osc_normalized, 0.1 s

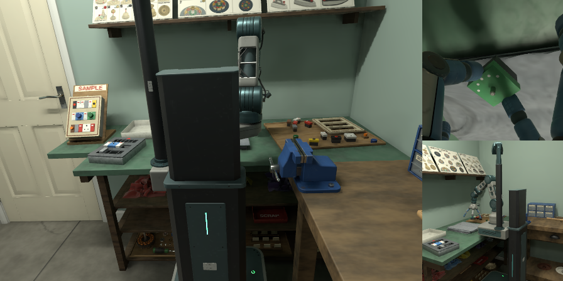R 477 -160 114, 11 7 -99, -57 82 -1, 38, tips 0 -28 156, 97 0 156, 0 29 156, -98 0 155. Base. Camera -894 -99 539, 92 10 -37, 8 -100 -6

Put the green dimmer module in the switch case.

[0.001, 0.170, 0.003, -0.003, 0.002, 0.053, 0.71, 0.000, 0.000, 0.000, 0.000, 0.000, 0.000, 0.000, 0.000, 0.000, 0.000, 0.000, 0.000, 0.000, 0.000, 0.000]
